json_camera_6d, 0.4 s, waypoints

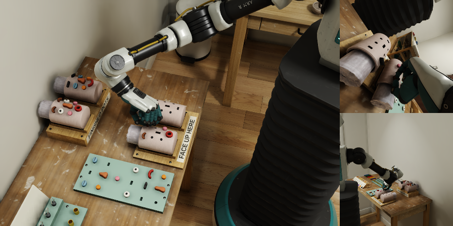R -70 45 1273, 5 91 42, 97 5 -22, 0, tips 18 36 106, 19 55 108, 6 45 65, -10 42 57, -22 41 52. Base. Camera 1107, 1 -62 -78
{"arm": {"position": [-0.070, 0.045, 1.273], "rotation": [0.226, -0.416, 0.881, 0.973, 0.053, -0.225], "gripper": 0.000, "thumb": [0.018, 0.036, 0.106], "index": [0.019, 0.055, 0.108], "middle": [0.006, 0.045, 0.065], "ring": [-0.010, 0.042, 0.057], "little": [-0.022, 0.041, 0.052]}, "base": [0.000, 0.000, 0.000]}

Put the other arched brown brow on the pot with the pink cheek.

{"arm": {"position": [-0.070, 0.047, 1.274], "rotation": [0.225, -0.417, 0.881, 0.973, 0.053, -0.224], "gripper": 0.000, "thumb": [0.019, 0.039, 0.105], "index": [0.019, 0.052, 0.106], "middle": [0.006, 0.045, 0.065], "ring": [-0.010, 0.042, 0.057], "little": [-0.021, 0.041, 0.052]}, "base": [0.000, 0.000, 0.000]}
